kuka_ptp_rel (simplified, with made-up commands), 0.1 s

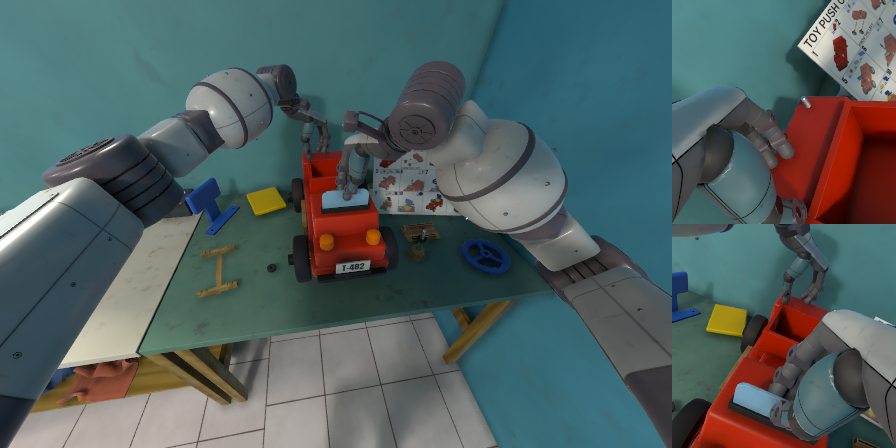R joints 82 42 -37 129 52 -98 63, 650 -104 1128, 5 25 -97, 100 3 6, 2, tips 22 46 153, 33 69 154, 10 68 155. L joints 113 9 -73 45 83 -63 -12, 998 -55 1079, 1 0 -100, -71 70 -1, 48, tips 23 -23 153, 34 -91 154, 8 -92 154. Torso joints 449. Base. Head -9 41. Camera 214 -13 1413, 74 -11 -66, -15 -99 0

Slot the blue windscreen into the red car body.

R: PTP_REL {A1 0.62, A2 -0.17, A3 0.20, A4 -0.14, A5 0.49, A6 -0.50, A7 0.02}
R: GRIP(2.9)
R: SET_thumb({thumb_x 0.1, thumb_y -1.1, thumb_z 0.1})
R: SET_index({index_x 0.1, index_y 1.4, index_z 0.0})
R: SET_middle({middle_x 0.4, middle_y 1.4, middle_z 0.1})
L: PTP_REL {A1 0.00, A2 0.05, A3 -0.01, A4 0.11, A5 -0.02, A6 0.00, A7 0.07}
L: GRIP(47.7)
